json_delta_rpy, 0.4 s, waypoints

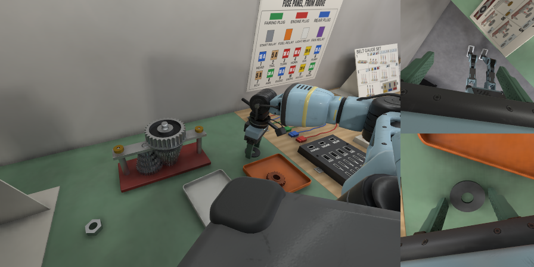R 318 -642 14, 0 -1 -100, 0 100 -1, 71. L 426 260 398, 0 0 -100, 0 -100 0, 110. Base. Head -54 36. Camera 155 -71 492, 48 -65 -58, -81 -59 0

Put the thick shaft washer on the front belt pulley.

{"right": {"rotation": {"roll": 0.0, "pitch": -0.1, "yaw": 0.0}, "grip": 0.28}, "left": {"position": {"x": -1.2, "y": 1.2, "z": 0.7}}, "base": {"forward": -0.4, "left": -0.3, "turn_left": 0.0}, "head": {"pan": 0.9, "tilt": -0.1}}
